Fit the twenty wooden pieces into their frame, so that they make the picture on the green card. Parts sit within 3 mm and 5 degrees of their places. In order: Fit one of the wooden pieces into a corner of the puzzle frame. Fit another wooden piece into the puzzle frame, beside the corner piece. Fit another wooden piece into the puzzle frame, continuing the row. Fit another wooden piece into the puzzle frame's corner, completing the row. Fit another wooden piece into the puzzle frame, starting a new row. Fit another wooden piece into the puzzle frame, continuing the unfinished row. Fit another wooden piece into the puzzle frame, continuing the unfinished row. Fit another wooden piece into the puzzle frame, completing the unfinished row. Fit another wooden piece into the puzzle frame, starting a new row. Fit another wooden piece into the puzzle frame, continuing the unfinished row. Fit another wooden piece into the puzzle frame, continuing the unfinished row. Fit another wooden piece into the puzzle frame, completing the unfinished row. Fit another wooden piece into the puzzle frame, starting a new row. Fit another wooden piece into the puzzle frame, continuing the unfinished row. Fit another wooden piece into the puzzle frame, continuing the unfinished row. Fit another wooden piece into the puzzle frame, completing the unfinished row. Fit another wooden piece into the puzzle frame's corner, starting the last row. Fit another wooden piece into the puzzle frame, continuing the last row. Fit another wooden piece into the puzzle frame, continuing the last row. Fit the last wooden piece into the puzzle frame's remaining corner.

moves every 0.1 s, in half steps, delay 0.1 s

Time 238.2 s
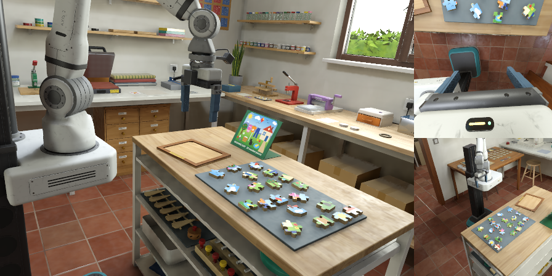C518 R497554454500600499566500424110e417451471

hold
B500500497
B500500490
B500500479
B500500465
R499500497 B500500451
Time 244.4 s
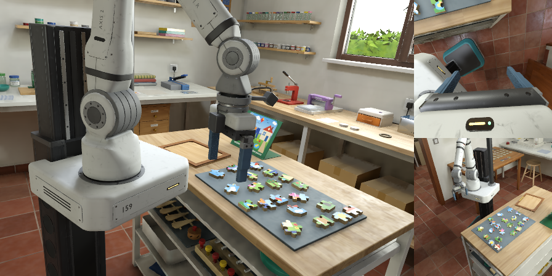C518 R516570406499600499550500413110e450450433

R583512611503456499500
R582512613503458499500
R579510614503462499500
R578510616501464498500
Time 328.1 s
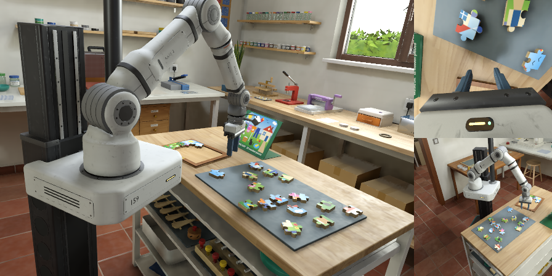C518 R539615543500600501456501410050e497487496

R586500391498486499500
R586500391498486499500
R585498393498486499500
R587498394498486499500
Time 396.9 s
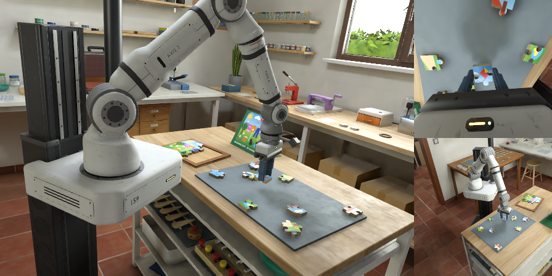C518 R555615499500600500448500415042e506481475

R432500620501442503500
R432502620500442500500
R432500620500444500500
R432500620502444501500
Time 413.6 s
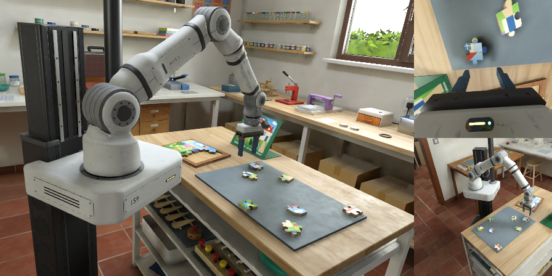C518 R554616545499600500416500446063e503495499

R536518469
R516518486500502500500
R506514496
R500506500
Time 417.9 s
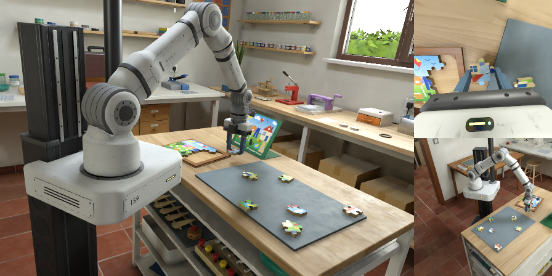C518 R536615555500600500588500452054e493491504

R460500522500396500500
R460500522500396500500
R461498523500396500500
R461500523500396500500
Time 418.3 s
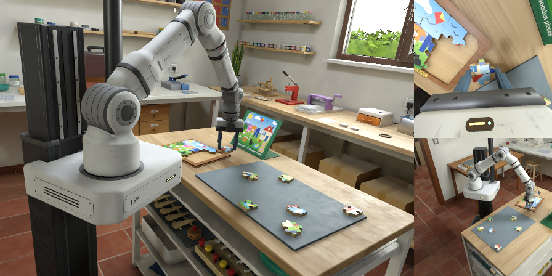C518 R528615560500600500597500524054e489491507

R460500522500396500500
R460500522502396501500
R461498523502396501500
R462500521500396500500
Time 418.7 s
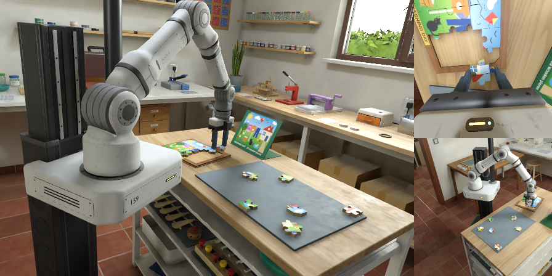C518 R520615565500600500556500583054e485490510

R460502522500396500500
R460504522502396501500
R461504523502396501500
R462506521500400500500
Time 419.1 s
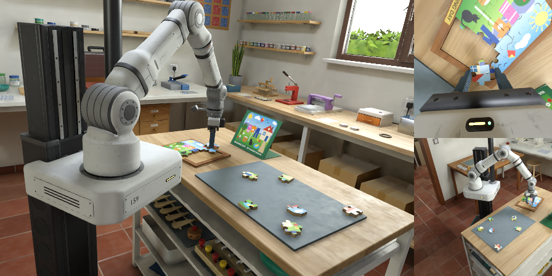C518 R512615570500600500485500599054e480491512

R466510519501410498500
R471512517502424501500
R478514512502442501500
R487516509500460500500
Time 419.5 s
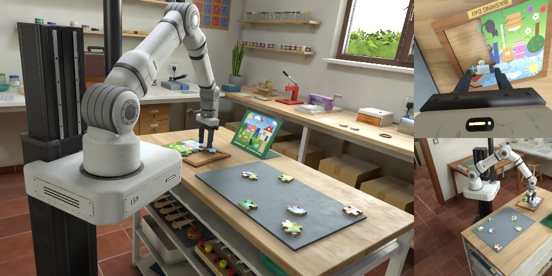C518 R506618573500600500435500576054e477492515

R494516504500480500500
R497514501500492500500
hold
hold
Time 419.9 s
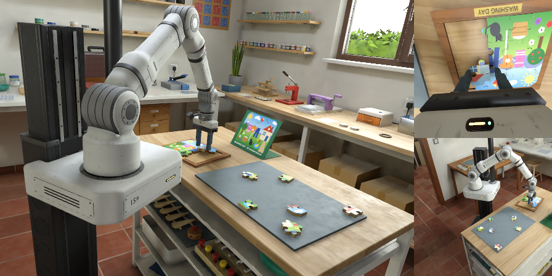C518 R505621574500600500428500570054e477494517

hold
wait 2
R500504500
R502506501
R502508501
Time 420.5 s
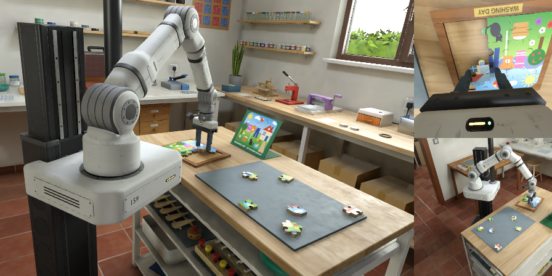C518 R505621574500600500428500570054e477495517

hold
R501504498
R501504498
R500506500
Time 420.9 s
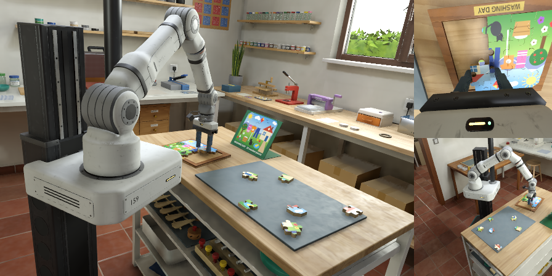C518 R506622574500600500428500570054e478495517

hold
R498504499
hold
R500502500
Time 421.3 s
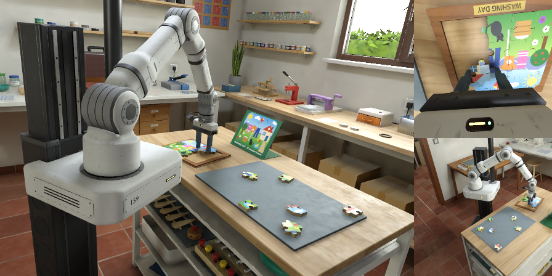C518 R505623574500600500428500570054e478496518

hold
hold
hold
R500502500
R500504500
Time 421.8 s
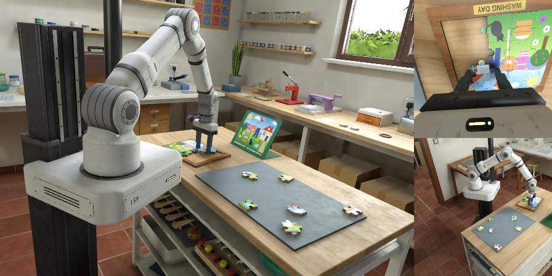C518 R506623574500600500428500570054e478496518

R500504500
R500504500
hold
R500500500500500500510
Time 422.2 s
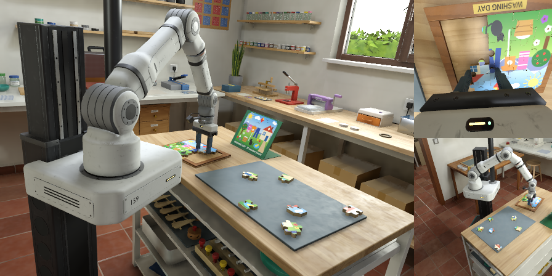C518 R505624574500600500428500570054e478496518

R501500498500502500507
hold
R500500500500500500500
hold
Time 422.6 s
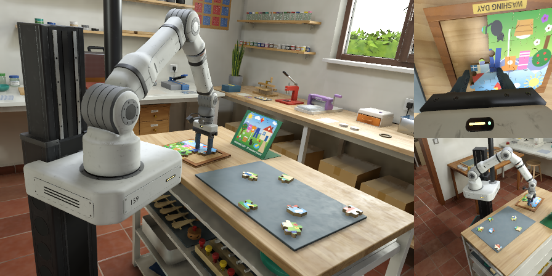C518 R506624574500600500429500570061e478496518

hold
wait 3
R500486500
R502474496500502500500
R508460479500508500500
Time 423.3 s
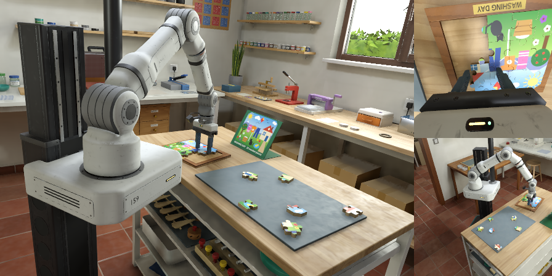C518 R506622574500600500429500570061e478495517

R520458456500516500500
R539466423500532500500
R553480395500544500500
R560490376500552500500
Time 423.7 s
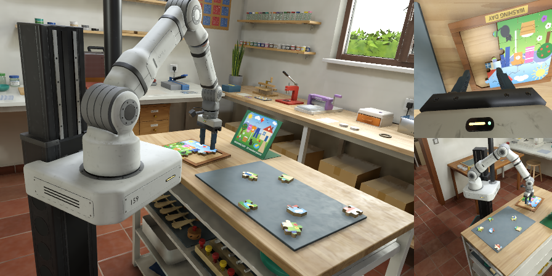C518 R512615559500600500445500583061e481486508

R563496371500556500500
R563498371498560499500
R563500371497560501500
R563500371497562501500
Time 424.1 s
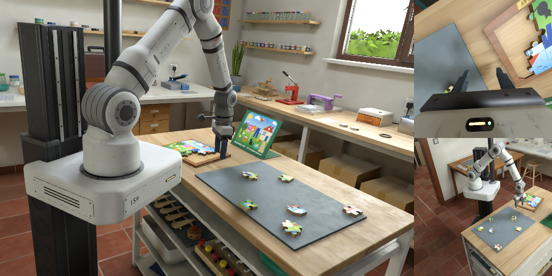C518 R525615533500600500483500599061e489479494

R563500371498562499500
R563500371498564499500
R563500371498566499500
R563500371498566499500
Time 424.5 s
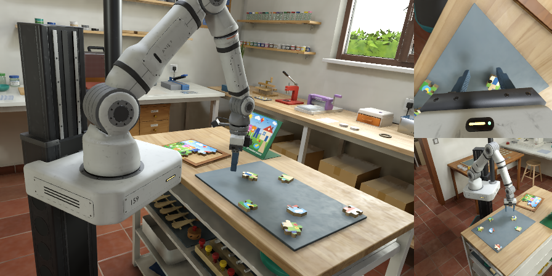C518 R537615506500600500528500596061e498476480

R563500371498566499500
R565500371498566499500
R566500370498566499500
R566500370498566499500
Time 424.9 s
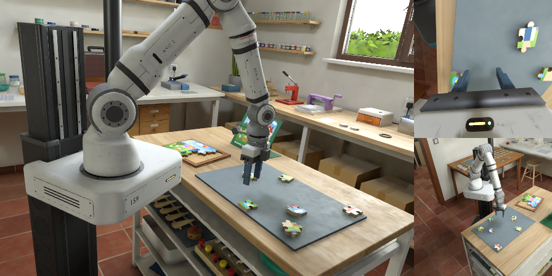C518 R549615479500600500569500573061e505476464

R565500371500566500500
R565500371500566500500
R564500373498564499500
R558504386497556501500
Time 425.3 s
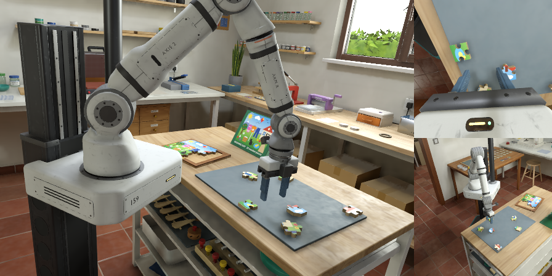C518 R560615455500600501592500539061e510477452

R551508403497546501500
R538516430498532499500
R523518454498520499500
R511518479498510499500
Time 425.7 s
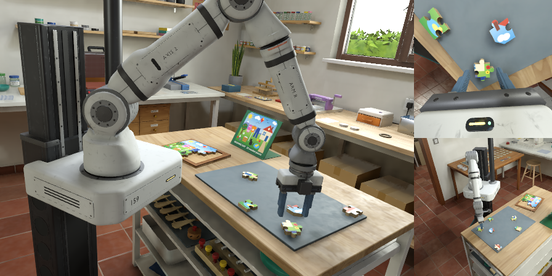C518 R569617437500600500599500510061e515481440

R505514494
hold
hold
hold
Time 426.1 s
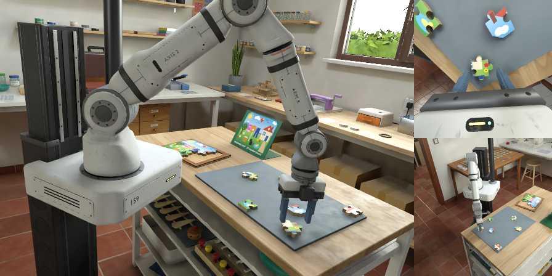C518 R570619435500600500600500508061e517484439

hold
R498510499
R496520498
R498524499
R500520500
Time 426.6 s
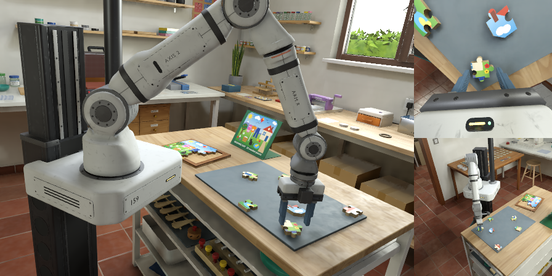C518 R569622435500600500600500508061e518485438

R500514500
R500508500
hold
R500502500
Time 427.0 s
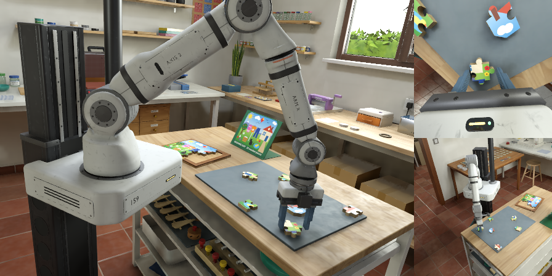C518 R569625435500600500600500508061e520487438

R500500500500500500460
R500500500500500500460
R500500500500500500460
R498500499500500500460
R498500499500500500490
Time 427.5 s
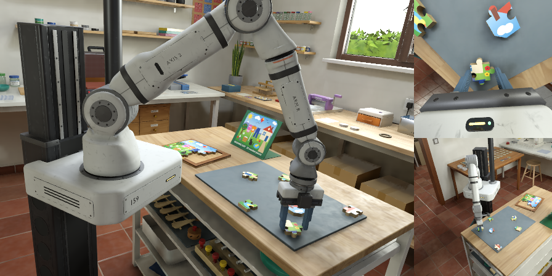C518 R569625435500600500600500508054e520487438

R500500500500502500490
R500500500500502500490
R500500500500500500500
hold
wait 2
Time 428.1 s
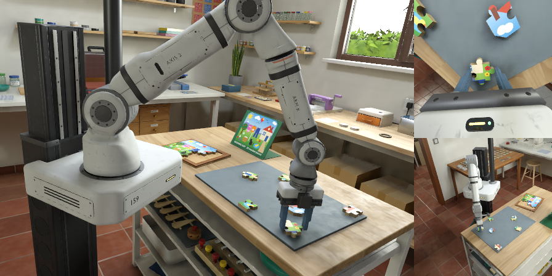C518 R569625435500600500600500507053e520487438

hold
R500486500
R498470504500502500500
R488458519500510500500
R476456539500522500500
R459466571500540500500
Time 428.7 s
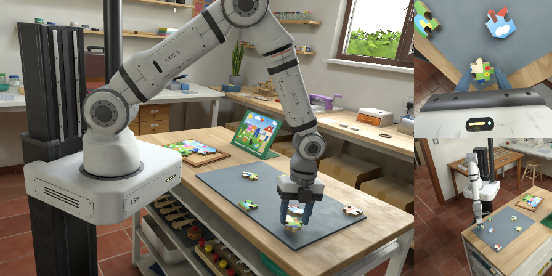C518 R568620436500600500600500504053e517484439

R443478599500556500500
R432490616502564501500
R431496620502566501500
R429498619502564501500
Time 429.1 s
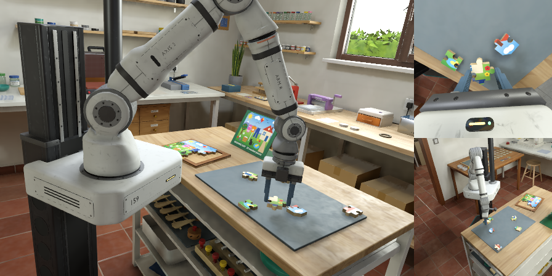C518 R557615458501600500593499464053e508476454

R428500620501564503500
R429500623501564503500
R429500623502562501500
R430500621500562500500
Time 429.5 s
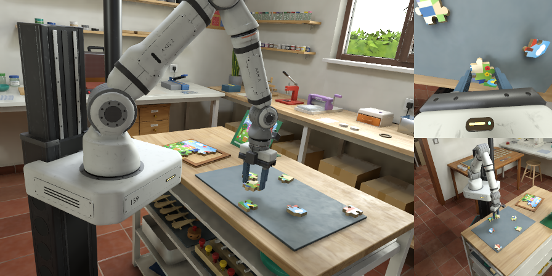C518 R543615483500600499568500427053e501474469

R430500621500562500500
R429500623502562501500
R429500623502562501500
R430500621502564501500
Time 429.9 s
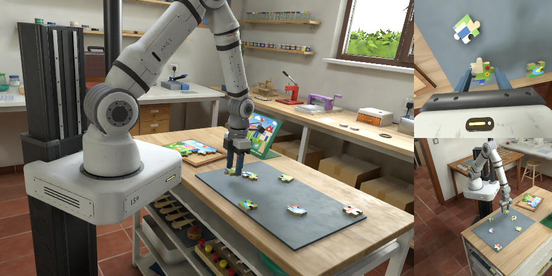C518 R529615508500600499530499405053e492474484

R431502622502564501500
R431502624502566501500
R431500624502568501500
R429500623502568501500
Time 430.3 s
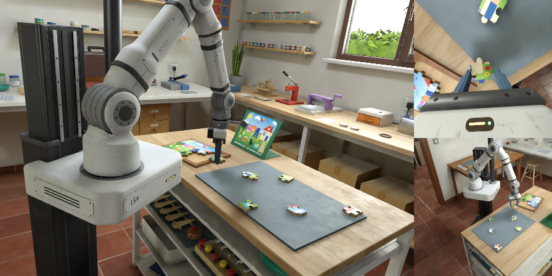C518 R515615533500600499485499401053e483478497

R432502620502568501500
R439508608502562501500
R449512593500554500500
R465520565500540500500
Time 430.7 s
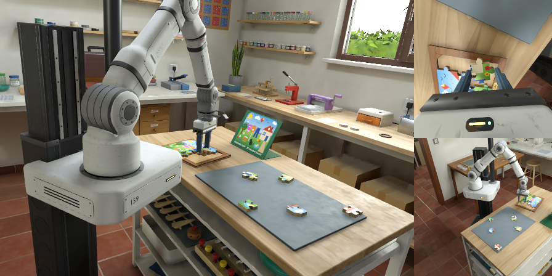C518 R502616557500600500443500418053e475483509

R477524542502526501500
R490522520
R496514507
R500506500500500500500
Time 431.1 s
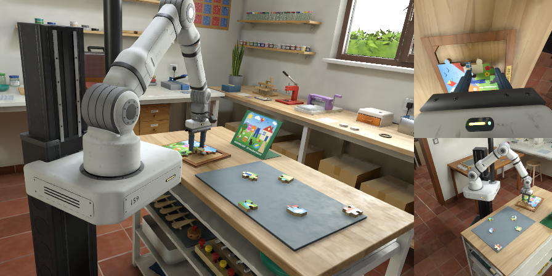C518 R498620565500600500430500428053e474488513

R501502498
hold
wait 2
R500504500
R499508502
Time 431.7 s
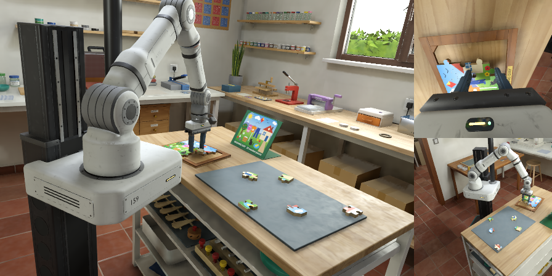C518 R498620564500600500430500428053e474488513

R499508502
R500504500
R500502500
R500504500
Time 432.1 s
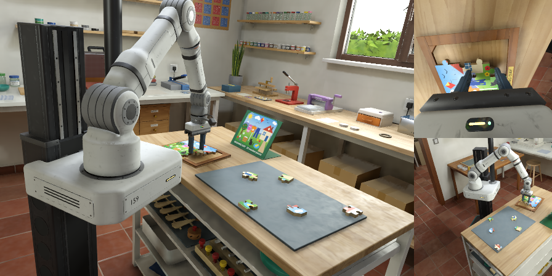C518 R498622565500600500430500428053e474489514

R500504500
R500504500
hold
R500502500
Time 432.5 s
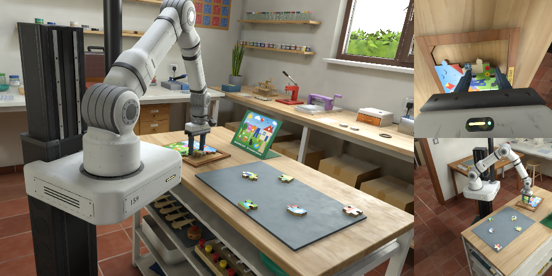C518 R498623565500600500430500428053e474490514

hold
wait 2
R499502497
R499504497
R500506500
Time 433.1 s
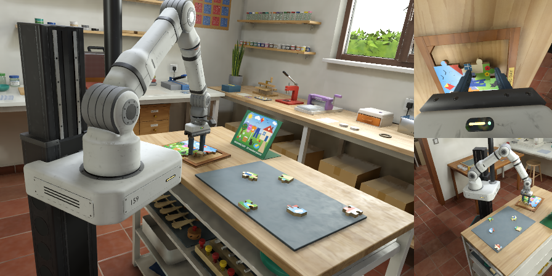C518 R498623564500600500430500428053e474490515

R500506500
R500504500
R500502500500500500510
R500500500500500500508
